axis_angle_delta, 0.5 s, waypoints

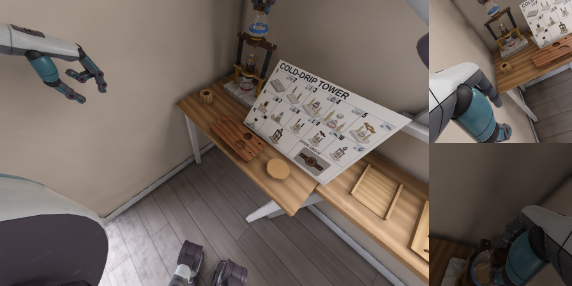R 951 112 394, -1 1 -100, 71 70 1, 38, tips 21 27 153, 30 85 155, 5 86 155. L 420 479 293, 0 0 -100, -94 35 0, 22, tips 21 -29 154, 22 -87 155, 9 -55 93. Base. Camera 220 25 552, 52 19 -83, 35 -94 0

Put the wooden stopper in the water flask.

right position: 0.0 0.0 0.0; rotation: -0.24 0.97 0.06 0.5; gripper: 5.2; thumb: 0.0 -0.8 0.0; index: 0.0 1.1 0.0; middle: 0.0 1.0 0.0
left position: 0.1 0.0 0.0; gripper: 2.2; thumb: 0.1 0.0 0.0; index: 0.1 0.0 0.0; middle: 0.0 0.0 0.0
base: 0.0 0.0 0.0
